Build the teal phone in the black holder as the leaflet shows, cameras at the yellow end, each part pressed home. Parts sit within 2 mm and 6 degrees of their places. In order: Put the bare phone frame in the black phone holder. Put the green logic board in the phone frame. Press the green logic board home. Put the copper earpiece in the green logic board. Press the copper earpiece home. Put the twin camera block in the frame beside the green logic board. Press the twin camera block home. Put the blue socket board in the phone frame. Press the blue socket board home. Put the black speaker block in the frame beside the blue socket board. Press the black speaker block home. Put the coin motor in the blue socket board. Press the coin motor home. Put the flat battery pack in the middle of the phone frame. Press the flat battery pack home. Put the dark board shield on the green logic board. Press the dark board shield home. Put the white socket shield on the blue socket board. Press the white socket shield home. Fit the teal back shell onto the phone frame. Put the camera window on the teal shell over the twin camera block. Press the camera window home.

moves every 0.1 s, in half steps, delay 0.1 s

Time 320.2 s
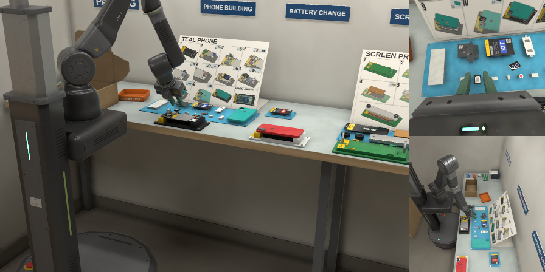C521 R477652737525581553591500458029e454511699

hold
R497508501
R498518499
R498520499
R498514499
R498508499
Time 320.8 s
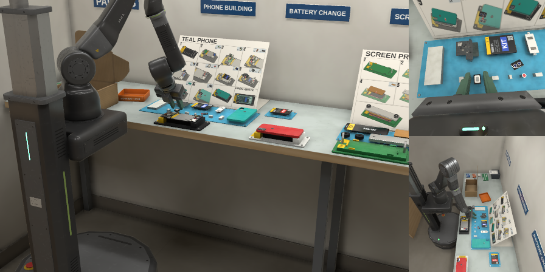C521 R477656738525581553591500458029e458514700

hold
hold
hold
R497498501500500500484
hold
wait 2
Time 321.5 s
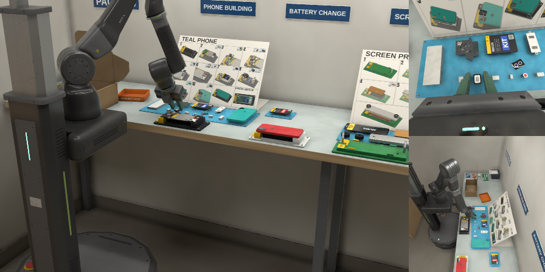C521 R477657738525581553591500458029e459515700

hold
hold
hold
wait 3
R498488499501500498495
R499470497
